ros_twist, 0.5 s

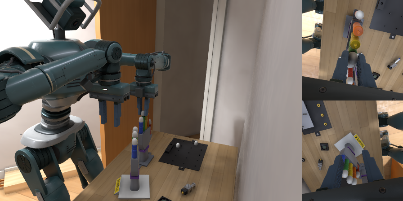R 359 -179 302, 0 0 -100, -100 -1 0, 35. L 351 84 236, 1 0 -100, 100 1 1, 17. Base. Camera 721 -747 596, -36 88 -32, 92 38 3

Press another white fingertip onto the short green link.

right_twist: {linear: {x: 0.000, y: 0.000, z: 0.000}, angular: {x: 0.00, y: 0.00, z: 0.00}}
right_gripper: {position: 0.035}
left_twist: {linear: {x: 0.000, y: 0.000, z: -0.021}, angular: {x: 0.00, y: 0.00, z: 0.00}}
left_gripper: {position: 0.000}
cmd_vel: {linear: {x: 0.000, y: 0.000}, angular: {z: 0.000}}
